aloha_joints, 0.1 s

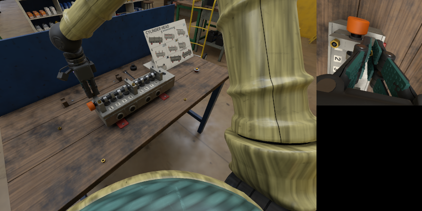R joints 140 9 46 105 -41 -56 132, 656 70 175, 1 0 -100, 95 31 1, 6. Torso joints 582. Base. Camera 124 -31 570, 63 -26 -73, -38 -92 0
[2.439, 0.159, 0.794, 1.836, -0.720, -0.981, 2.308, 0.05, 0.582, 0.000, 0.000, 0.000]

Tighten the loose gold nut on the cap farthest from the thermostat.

[2.490, 0.117, 0.734, 1.843, -0.635, -0.931, 2.540, 0.00, 0.582, 0.000, 0.000, 0.000]
